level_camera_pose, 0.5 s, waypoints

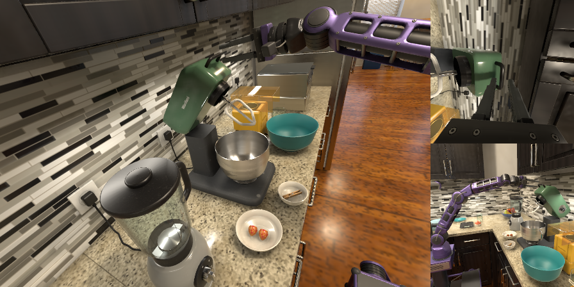R 14 97 621, -87 14 48, -11 -99 8, 26. Camera 601, -9 54 84, 99 16 0
R503524405413514548489401508026

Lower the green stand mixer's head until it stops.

R498525409413513547489401507026
